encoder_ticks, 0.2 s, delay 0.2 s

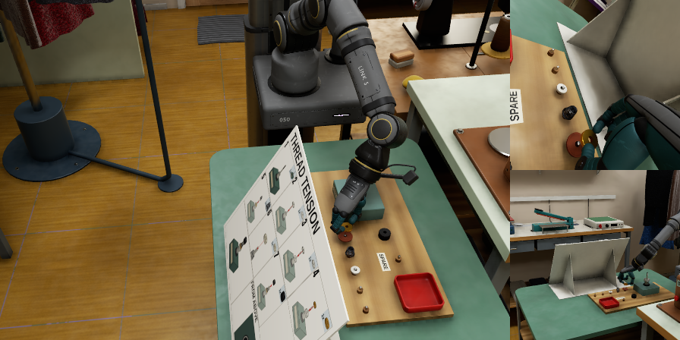R joints -10 44 2 80 -47 51 96, 604 17 48, 0 1 -100, 57 -82 0, 9, tips 14 23 91, 15 53 92, 5 37 56. Torso joints 492. Base. Camera 1277 -230 840, -74 7 -67, 11 99 -2
1935,2545,2072,2956,1511,2627,3138,9,14,23,91,15,53,92,5,37,56,492,0,0,2048

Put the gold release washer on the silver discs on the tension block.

1900,2392,2087,3063,1535,2698,3139,0,14,26,89,16,49,90,5,37,55,492,0,0,2048
